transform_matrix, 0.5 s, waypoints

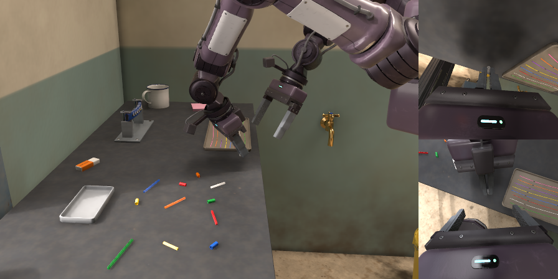R 391 196 886, 17 47 -87, 94 -34 0, 110. L 416 261 828, -17 -47 -86, 94 -34 0, 6. Camera -220 926 1208, 71 -61 -36, -65 -76 0
right matrix: 0.297 0.940 0.168 0.391 0.815 -0.341 0.468 0.196 0.497 -0.002 -0.868 0.886; gripper: 0.110
left matrix: 0.299 0.939 -0.170 0.416 0.812 -0.344 -0.472 0.261 -0.502 0.003 -0.865 0.828; gripper: 0.006

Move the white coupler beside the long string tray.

right matrix: 0.297 0.940 0.168 0.391 0.816 -0.341 0.467 0.197 0.497 -0.002 -0.868 0.886
left matrix: 0.299 0.939 -0.170 0.416 0.812 -0.344 -0.472 0.262 -0.502 0.003 -0.865 0.821; gripper: 0.000
